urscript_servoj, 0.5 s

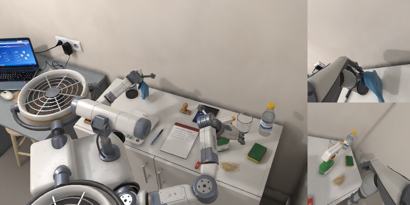R joints 99 16 -81 84 -117 88 -113, 531 9 232, 0 0 -100, 100 0 0, 96, tips 15 -12 123, 21 106 124, 4 106 125, -13 107 122, -28 104 102. L joints -30 61 53 98 24 -81 54, 296 654 142, 6 24 -97, -26 -93 -24, 0, tips 18 -50 120, 26 -58 126, 4 -44 120, -10 -43 56, -22 -42 51. Torso joints 486. Camera 95 -703 1303, 14 70 -70, 95 -29 -10
servoj([1.7300, 0.2717, -1.4207, 1.4690, -2.0366, 1.5325, -1.9717]) # right
rq_move(0) # right
set_thumb([0.015, -0.012, 0.123]) # right
set_index([0.021, 0.106, 0.124]) # right
set_middle([0.004, 0.106, 0.125]) # right
set_ring([-0.013, 0.107, 0.122]) # right
set_little([-0.028, 0.104, 0.102]) # right
servoj([-0.5301, 1.0701, 0.9246, 1.7155, 0.4241, -1.4218, 0.9401]) # left
rq_move(255) # left
set_thumb([0.018, -0.050, 0.120]) # left
set_index([0.026, -0.058, 0.126]) # left
set_middle([0.004, -0.044, 0.120]) # left
set_ring([-0.010, -0.043, 0.056]) # left
set_little([-0.022, -0.042, 0.051]) # left
set_torso([0.486])

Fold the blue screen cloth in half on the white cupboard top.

servoj([-0.5149, 1.0695, 0.8484, 1.7184, 0.4089, -1.4031, 0.9918]) # left
set_thumb([0.019, -0.070, 0.107]) # left
set_index([0.020, -0.038, 0.117]) # left
set_middle([0.005, -0.040, 0.117]) # left
set_ring([-0.011, -0.042, 0.057]) # left
set_little([-0.021, -0.041, 0.051]) # left
